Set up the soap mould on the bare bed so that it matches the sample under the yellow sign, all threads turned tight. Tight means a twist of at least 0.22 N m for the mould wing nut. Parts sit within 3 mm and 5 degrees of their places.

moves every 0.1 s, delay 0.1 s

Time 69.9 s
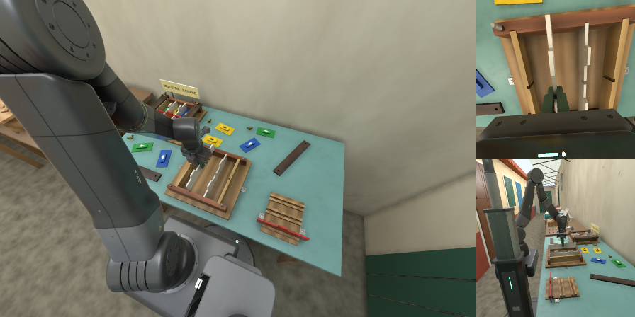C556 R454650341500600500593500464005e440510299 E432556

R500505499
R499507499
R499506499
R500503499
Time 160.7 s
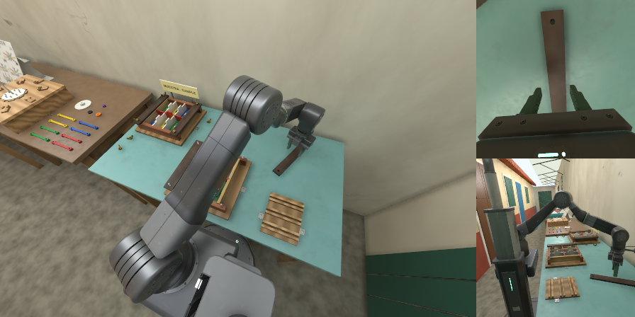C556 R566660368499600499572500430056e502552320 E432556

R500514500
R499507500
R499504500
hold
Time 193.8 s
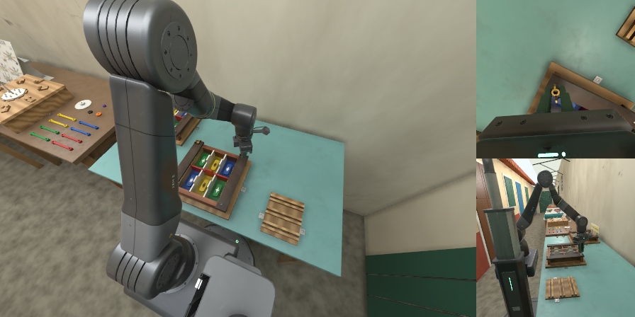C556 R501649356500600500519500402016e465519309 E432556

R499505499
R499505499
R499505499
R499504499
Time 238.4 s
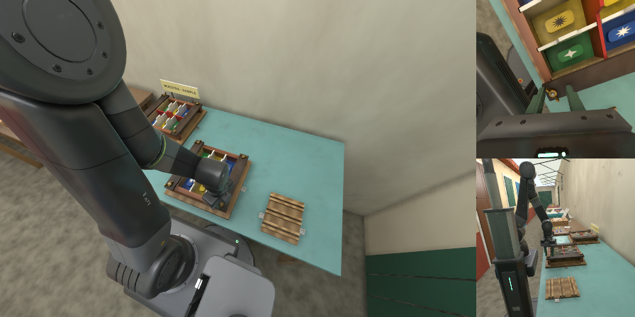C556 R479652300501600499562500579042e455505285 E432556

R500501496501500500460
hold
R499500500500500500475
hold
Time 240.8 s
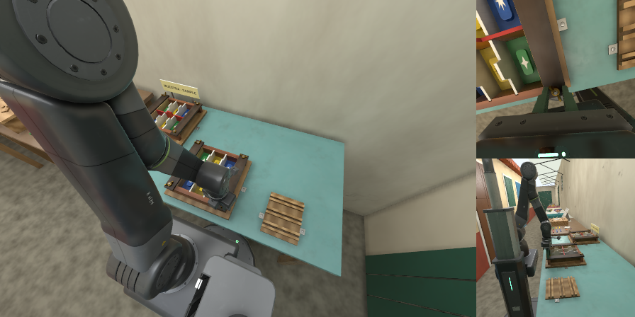C556 R479653298500600499586500449035e457506286 E432556

R499498499
R499489499
R499478500500500500540
R499466501501500500540
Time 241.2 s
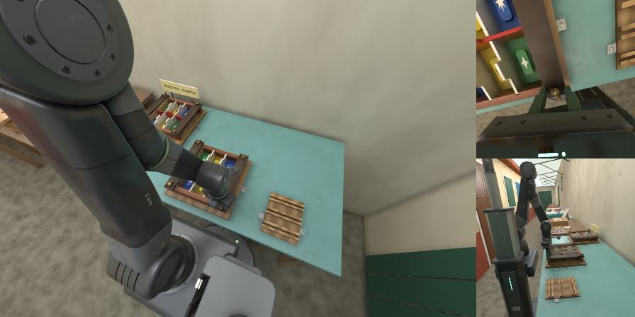C556 R479651298500600499586500448035e455505283 E432556

R500457502500500500523
R501452506
R502450511
R504453517500500500500
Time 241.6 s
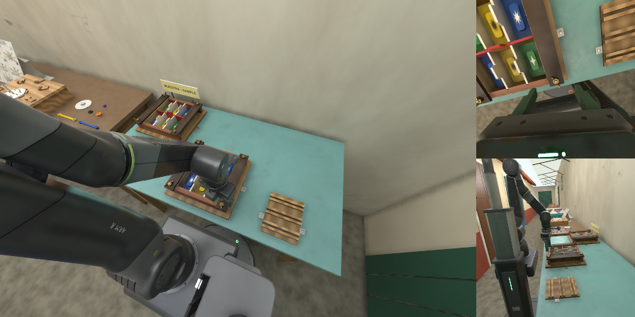C556 R480634300500600500586500448075e445499260 E432556

R505459521
R506469523
R506479522
R504488517
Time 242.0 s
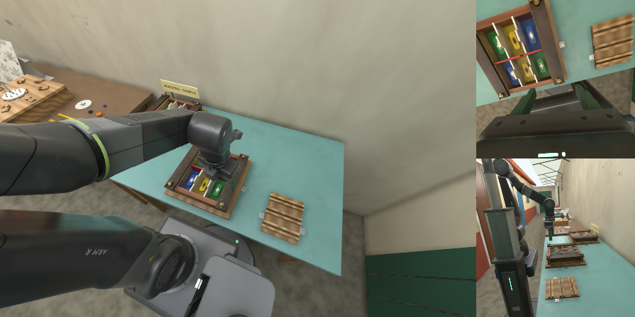C556 R482616308500600500585500448080e441499249 E432556

R502495511
R500498505
hold
hold
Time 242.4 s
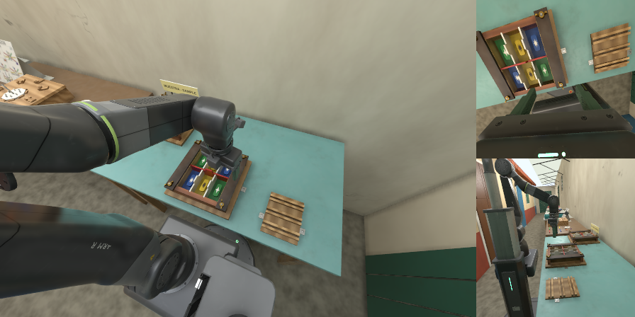C556 R483612313500600500586500448080e442499251 E432556

hold
hold
hold
hold
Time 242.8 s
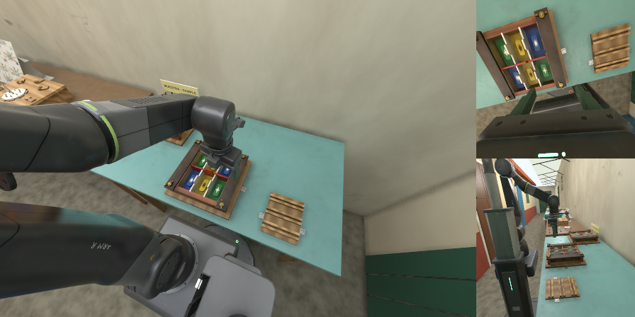C556 R483612313500600500586500448080e442499251 E432556

hold
hold
hold
hold
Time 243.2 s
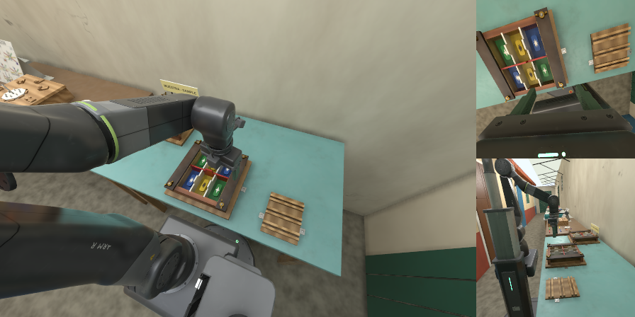C556 R483612313500600500586500448080e442499251 E432556

done
